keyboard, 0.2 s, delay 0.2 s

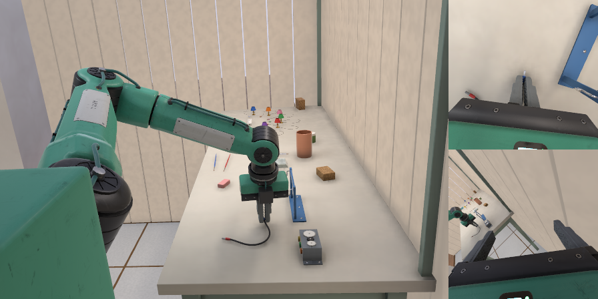R 227 228 116, 48 36 80, 75 31 -59, 110. L 60 488 888, -1 98 22, 100 0 5, 5. Camera 1315, -3 32 95, 100 8 0

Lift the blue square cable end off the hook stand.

L> a1 r9 s12 i2 e10 l2 x5
